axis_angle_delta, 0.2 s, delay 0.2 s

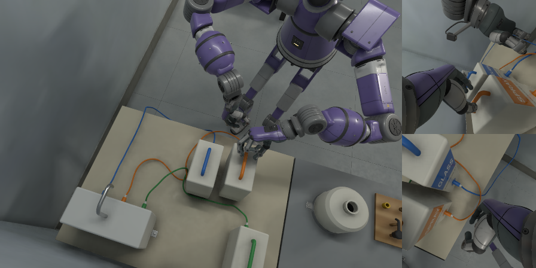R 474 66 938, -22 78 -58, 24 -54 -81, 12, tips 17 28 106, 17 66 108, 7 43 74, -10 41 66. L 587 158 1033, 57 11 -82, -44 88 -19, 33, tips 15 -22 125, 24 -70 126, 6 -70 125, -10 -41 66. Base. Camera 942 204 1840, -34 -24 -91, -67 74 5

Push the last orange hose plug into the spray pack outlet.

right position: -0.1 0.0 0.2; rotation: 0.34 0.61 0.72 0.3; gripper: 1.2; thumb: 0.0 0.0 0.0; index: 0.0 0.0 0.0; middle: 0.0 0.0 0.0; ring: 0.0 0.0 0.0
left position: -1.4 -0.3 2.6; rotation: -0.33 0.94 -0.12 0.1; gripper: 3.2; thumb: 0.0 -0.1 0.0; index: 0.0 -0.1 0.0; middle: 0.0 0.0 0.0; ring: 0.0 0.0 0.0
base: 0.0 0.0 0.0
